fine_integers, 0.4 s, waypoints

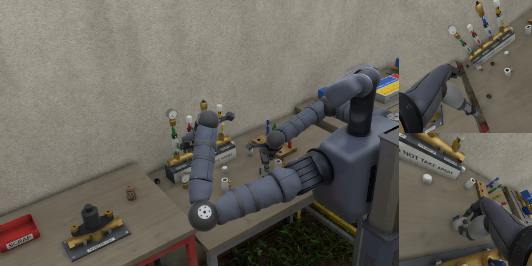R 484 33 61, 0 1 -100, 91 -42 0, 12, tips 15 28 124, 16 65 125, 7 44 73, -10 40 65, -21 39 59. L 436 375 285, 0 0 -100, -100 0 0, 96, tips 15 12 123, 21 -106 124, 4 -106 125, -13 -107 122, -28 -104 102. Base. Camera -756 1034 1173, 75 -42 -50, -53 -85 -8
48368,3265,6066,-26418,-16940,-75,1168,1530,2769,12414,1558,6509,12502,650,4365,7307,-978,4018,6501,-2109,3871,5881,43615,37532,28466,22221,-22196,-3,9600,1503,1197,12309,2111,-10565,12424,395,-10618,12530,-1256,-10691,12154,-2813,-10438,10221,0,0,0

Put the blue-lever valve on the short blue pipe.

48382,3277,6846,-26344,-17055,-71,0,1632,4018,12106,1694,5302,12220,653,4366,6874,-975,4013,6067,-1998,3976,5450,43611,37526,28468,22222,-22198,-3,9600,1503,1197,12309,2111,-10564,12424,395,-10618,12530,-1256,-10691,12154,-2813,-10438,10222,8,0,4
